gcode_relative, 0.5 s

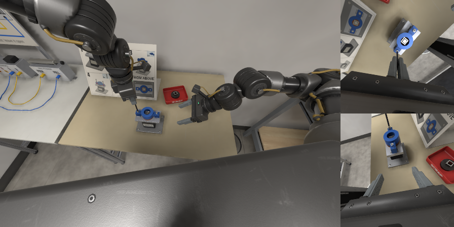R 389 -100 992, 18 71 -68, 97 -25 0, 78. L 439 96 1065, 0 0 -100, -98 -18 0, 5. Base. Head -8 59. Camera 117 -10 1466, 51 -7 -86, -15 -99 0

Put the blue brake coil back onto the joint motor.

T2 G91 G1 X0.5 Y-0.3 Z-0.1 A0.0 B0.1 C58.3 S0.0
